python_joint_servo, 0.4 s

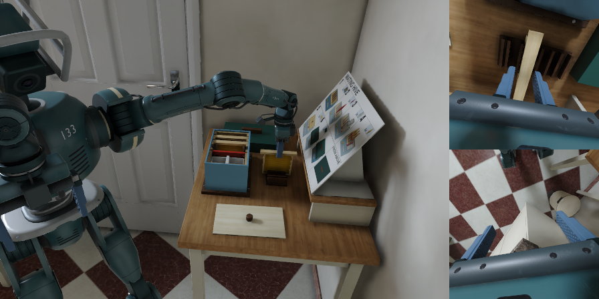R joints 124 27 -88 105 -56 98 -98, 347 -63 344, 0 0 -100, 0 100 0, 110. L joints 117 40 111 67 53 66 127, 243 721 111, 0 0 -100, -68 74 0, 33. Torso joints 363. Base. Camera 844 -97 762, -62 56 -54, 66 75 1
right.servo_j([2.159, 0.475, -1.530, 1.841, -0.979, 1.716, -1.719])
right.gripper.move(0.110)
left.servo_j([2.039, 0.705, 1.942, 1.175, 0.924, 1.143, 2.222])
left.gripper.move(0.033)
torso.move(0.363)
base.move(0.000, 0.000, 0.000)

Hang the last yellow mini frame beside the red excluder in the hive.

left.servo_j([2.033, 0.708, 1.949, 1.175, 0.927, 1.137, 2.221])
left.gripper.move(0.000)
